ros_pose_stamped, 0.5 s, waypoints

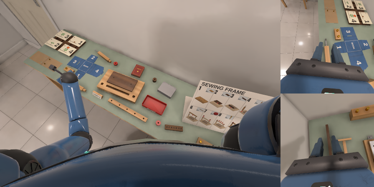R 85 -845 139, -35 -54 -76, -82 57 -3, 30. L 626 419 128, 56 51 -65, 67 -74 0, 31. Base. Camera 93 -8 828, 46 -5 -89, -12 -99 0
right_pose: {position: {x: 0.0847, y: -0.8451, z: 0.1386}, orientation: {x: 0.428, y: -0.835, z: 0.173, w: 0.299}}
right_gripper: {position: 0.0300}
left_pose: {position: {x: 0.6259, y: 0.4187, z: 0.1277}, orientation: {x: -0.848, y: -0.326, z: -0.391, w: 0.151}}
left_gripper: {position: 0.0306}
base: {forward: 0.0000, left: 0.0000, turn_left: 0.000}

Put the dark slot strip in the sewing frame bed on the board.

right_pose: {position: {x: 0.0749, y: -0.8739, z: 0.0847}, orientation: {x: 0.425, y: -0.838, z: 0.152, w: 0.305}}
left_pose: {position: {x: 0.6259, y: 0.4188, z: 0.1277}, orientation: {x: -0.848, y: -0.326, z: -0.391, w: 0.151}}
base: {forward: 0.0000, left: 0.0001, turn_left: 0.000}
